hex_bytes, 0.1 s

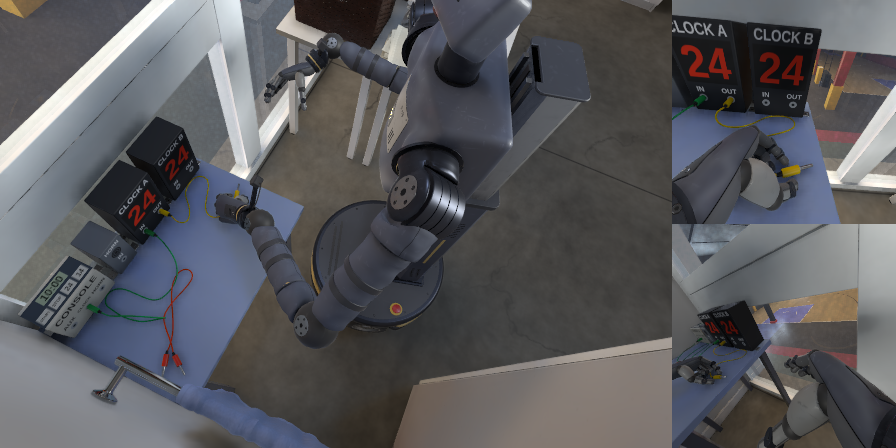R -70 961 845, -17 58 -80, -98 0 20, 96, tips 15 -12 123, 21 106 124, 4 106 125, -13 107 122, -28 104 102. L -202 1039 548, 5 76 64, 100 0 -9, 12, tips 16 -28 124, 16 -65 125, 6 -43 74, -10 -41 65, -21 -39 59. Base. Camera 1052, 8 91 41, 100 -9 0

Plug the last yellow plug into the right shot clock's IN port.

800800800800800800000800800800800800800800800800800800800800800800800800800800800800FE68077F080080781C7FE80080080080080080080C8007EF800800800
